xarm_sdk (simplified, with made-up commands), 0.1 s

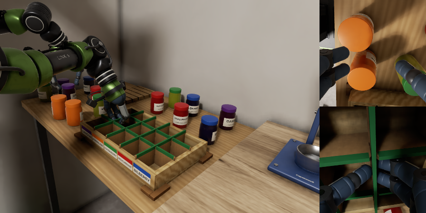R 360 -150 60, 29 12 -95, -5 99 10, 2, tips 0 -9 145, 12 10 146, -12 10 147. L 298 94 141, 0 0 -100, 100 4 0, 56, tips 0 37 145, 12 -36 146, -12 -36 147. Base. Camera -22 -689 380, 67 63 -38, 70 -71 5
right.set_servo_cartesian([359.7, -149.6, 59.6, 173.7, 16.9, -178.7])
right.set_gripper_position(13)
right.move_thumb(0.0, -8.9, 144.7)
right.move_index(11.5, 10.5, 146.4)
right.move_middle(-11.5, 9.8, 146.6)
left.set_servo_cartesian([298.3, 93.6, 140.5, -179.9, -0.2, 92.6])
left.set_gripper_position(379)
left.move_thumb(0.0, 37.1, 145.2)
left.move_index(11.5, -36.5, 146.5)
left.move_middle(-11.5, -35.8, 146.7)
base.move(0.0, 0.0, 0.0)

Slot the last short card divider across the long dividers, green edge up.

right.set_servo_cartesian([359.3, -150.0, 62.3, 173.7, 16.9, -178.7])
right.set_gripper_position(60)
right.move_thumb(0.0, -13.9, 144.7)
right.move_index(11.5, 13.5, 146.4)
right.move_middle(-11.5, 13.8, 146.6)
left.set_servo_cartesian([338.5, 141.1, 141.2, -180.4, -0.4, 97.6])
left.set_gripper_position(382)
left.move_thumb(0.0, 37.0, 145.0)
left.move_index(11.5, -36.7, 146.5)
left.move_middle(-11.5, -36.8, 146.6)
base.move(0.0, -0.1, 0.0)
